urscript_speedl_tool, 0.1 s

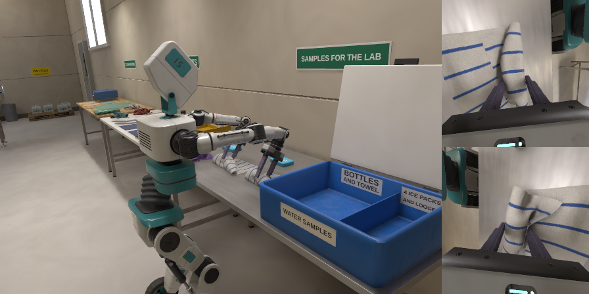R 174 642 1576, -48 83 -28, 73 55 41, 57. L -1 632 1892, -48 84 -27, -73 -55 -42, 56. Base. Camera 687, -2 28 96, 100 7 0

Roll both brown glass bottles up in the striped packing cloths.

speedl(in_tool([0.001, 0.031, 0.012, -0.21, 0.03, -0.02]), a=5) # right
rq_move(152) # right
speedl(in_tool([0.001, -0.049, 0.025, 0.23, 0.02, -0.03]), a=5) # left
rq_move(155) # left
set_base([0.000, 0.000, 0.00])
